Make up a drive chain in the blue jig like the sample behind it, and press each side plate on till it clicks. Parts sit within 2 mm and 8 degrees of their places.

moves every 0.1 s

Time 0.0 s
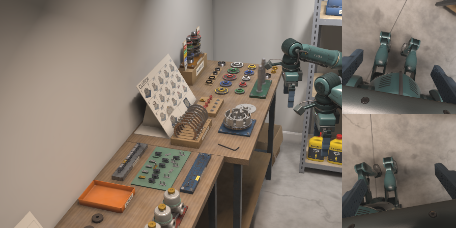C529 R608711647500600500508500600110e673688664 L612707557501600500508500600110e654678499

hold
R500498500 L500498500
R500492500e500492500 L500492500e500492500
R500484500e500484501 L500484500e500483499
R500478500e500478500 L500478500e500478500
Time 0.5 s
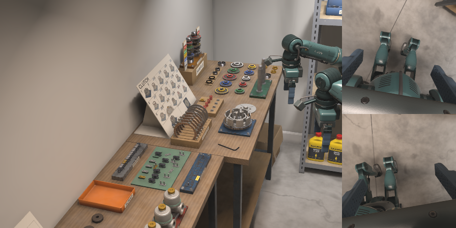C529 R608705647500600500508500600110e673685664 L612702557501600500508500600110e654675500

R500474500e499477498 L500474500e500478502
R500474500e499477498 L500475500e500479502
R500477500e500479499 L500477500e500479501
R500480500e500479500 L500479500e500479500
R500480500e500479500 L500480500e500479499
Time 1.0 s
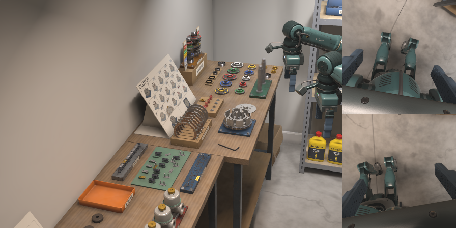C529 R608692647500600500508500600110e672673663 L612689557501600500508500600110e654663500

R500480500e500479501 L500480500e500479499
R500480500e500479500 L500480500e500479500
R500481500e500480501 L500481500e500480499
R500485500e501481503 L500485500e500480498
R500492500e502488503 L500492500e500486497
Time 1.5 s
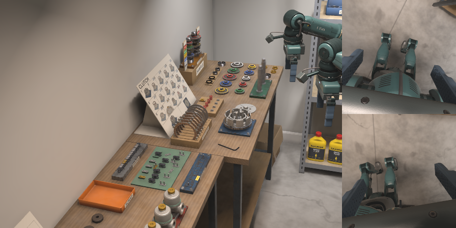C529 R608683647500600500508500600110e673662663 L612680557501600500508500600110e654652500

hold
hold
hold
hold
hold
B503500501
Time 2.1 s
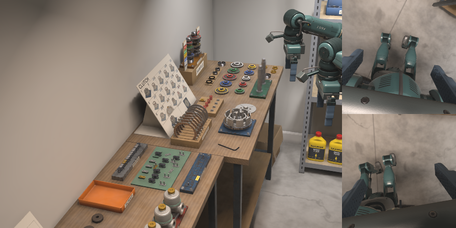C529 R608683647500600500508500600110e673660664 L612680557501600500508500600110e654651499

B511501502
B521502504
B531503505
B540504507
B548506509
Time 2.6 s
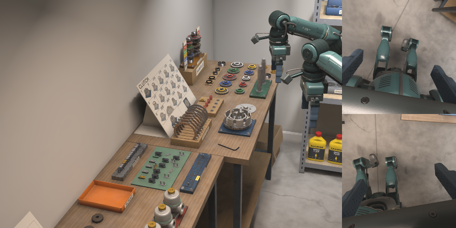C529 R591683644500600500506500600110e659660663 L597680555500600500506500600110e642651498

B555506510
B560507511
B564507512
B567507512
B567507512
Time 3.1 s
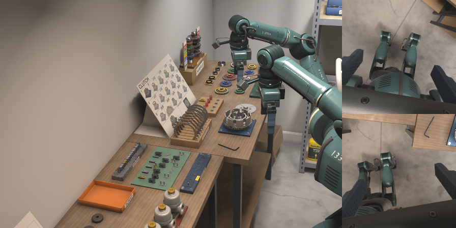C529 R553683638500600500501500600110e621660660 L563680548501600500501500600110e612651494

B567507512
B565507512
B561507511
B556507510
B550506509
